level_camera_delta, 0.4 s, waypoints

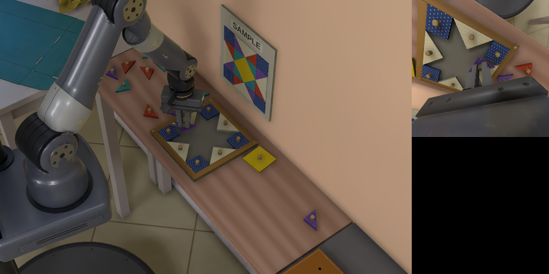R -77 1439 1302, 1 100 0, -98 1 19, 9. Base. Camera 1496, -1 76 65, 100 1 0

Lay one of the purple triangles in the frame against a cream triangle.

R492504514501489501491 B500500500
